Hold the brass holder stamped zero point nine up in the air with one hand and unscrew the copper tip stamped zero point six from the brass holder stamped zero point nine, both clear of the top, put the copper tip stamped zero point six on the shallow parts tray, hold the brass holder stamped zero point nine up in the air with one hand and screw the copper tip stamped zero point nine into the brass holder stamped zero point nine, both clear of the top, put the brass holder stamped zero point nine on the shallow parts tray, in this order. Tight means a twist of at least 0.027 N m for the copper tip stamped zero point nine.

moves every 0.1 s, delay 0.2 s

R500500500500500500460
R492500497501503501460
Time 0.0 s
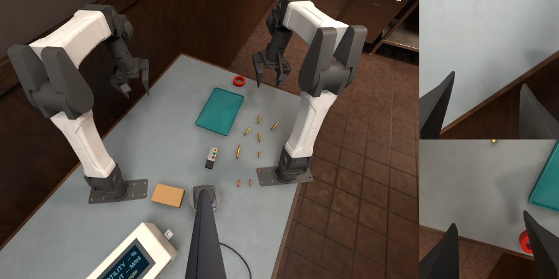C562 R559630379499600498400498491075 L432627364501600499400501491075

R478500492503507502462
R463503482503512503500
R449505469503515503500
R439506458504517503500
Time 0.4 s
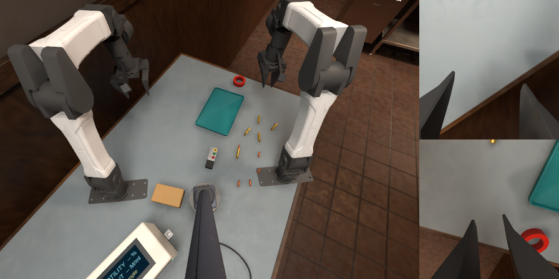C562 R557631378498600497400498494024 L432627364501600499400501491075

R436510449504519504500
R440515441503520504500
R445519435501521504500
R452523430500521504500
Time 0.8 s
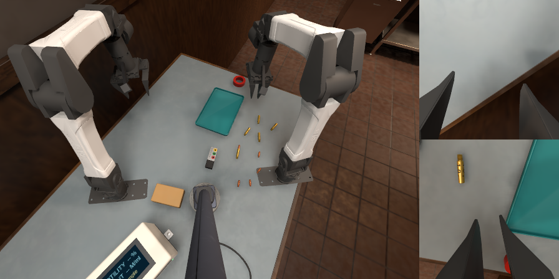C562 R541635363498600497400498503024 L432627364501600499400501491075

R459526425500521503500
R468527426500519503500
R478525431500516502500
R486521445500513502500
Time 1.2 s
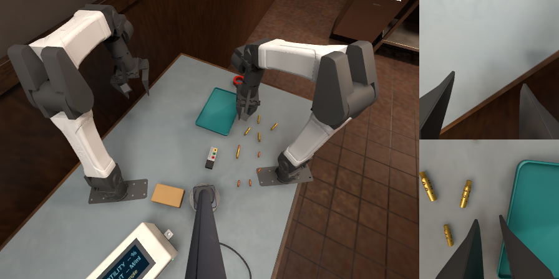C562 R531642340498600494401499514024 L432627364501600499400501491075

R493518459500510501500
R495513474500507502500
R496508486
hold
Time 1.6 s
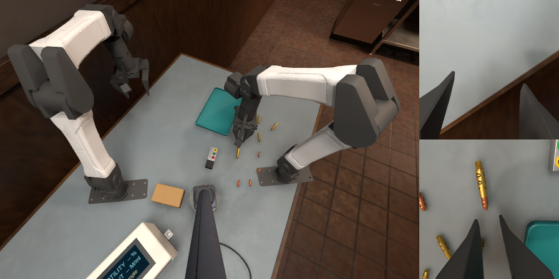C562 R529648324500600492402501521024 L432627364501600499400501491075

hold
R495502500
R497510503502504501500
R500519506503505500500
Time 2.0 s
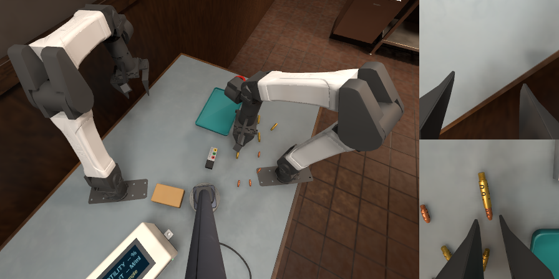C562 R529649323499600493403501523024 L432627364501600499400501491075

R501524506503505499500
R502526505502504498500
R502524503501503498500
R502519502500503498500
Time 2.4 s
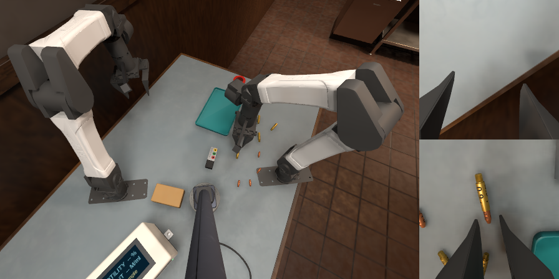C562 R529653323499600494403501525024 L432627364501600499400501491075

R502514502
hold
hold
R502508502500502498476
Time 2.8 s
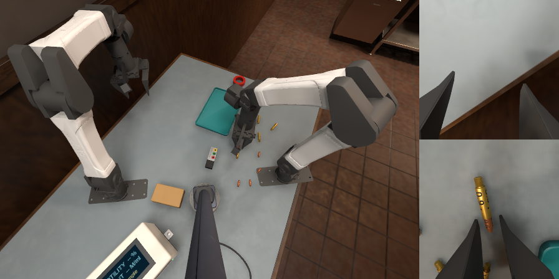C562 R530656323500600494403501526024 L432627364501600499400501491075

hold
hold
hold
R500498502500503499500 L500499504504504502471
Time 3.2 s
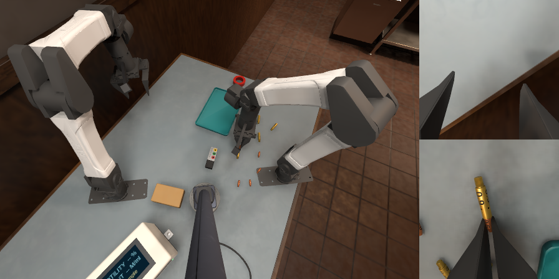C562 R530656323501600493403502526006 L432627364501600499400501491075

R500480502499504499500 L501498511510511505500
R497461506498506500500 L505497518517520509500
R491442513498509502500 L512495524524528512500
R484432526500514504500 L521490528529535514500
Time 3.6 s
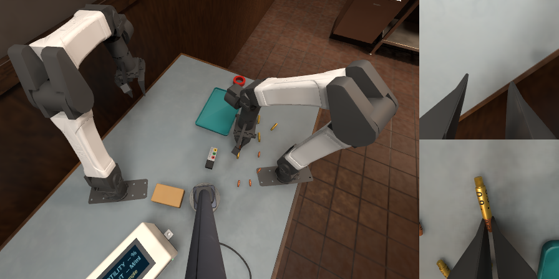C562 R530654323502600492404504526006 L432628365499600502400499495046

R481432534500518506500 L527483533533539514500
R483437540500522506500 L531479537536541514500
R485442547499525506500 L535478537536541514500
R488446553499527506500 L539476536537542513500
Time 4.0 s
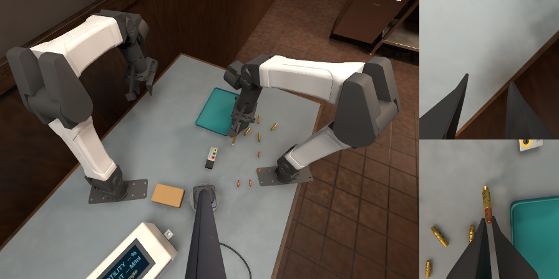C562 R524636334494600498407495537001 L439627370493596525404486525046

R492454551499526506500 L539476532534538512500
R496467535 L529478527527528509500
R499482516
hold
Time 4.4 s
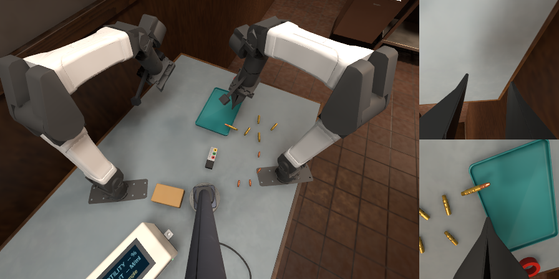C562 R521621351487599505419487556000 L451624375498586551421468552046

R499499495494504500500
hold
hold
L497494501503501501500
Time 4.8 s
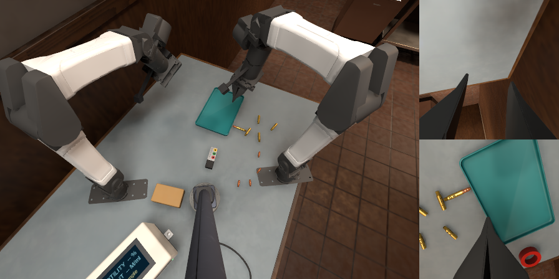C562 R522620352488599503421488560000 L453621379500581558425462554046

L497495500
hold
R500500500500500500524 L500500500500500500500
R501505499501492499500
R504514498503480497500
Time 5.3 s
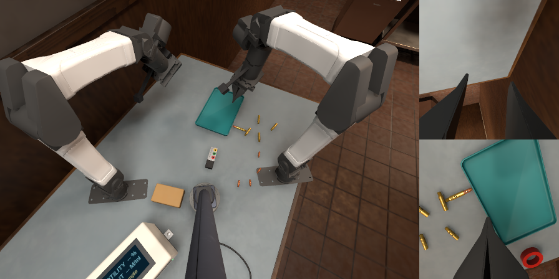C562 R522620351488599503421488560004 L453621380500581559425461554046

R506522495505467495500
R508531494506454493500
R508536492505444492500
R509538494505438491500
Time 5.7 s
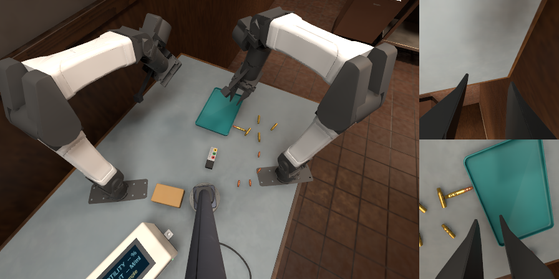C562 R523623350489599503412489545024 L453621380500581559425461554046

R510539497504435491500
R512540499503433491500
R513539502502432492500
R513539504501432492500
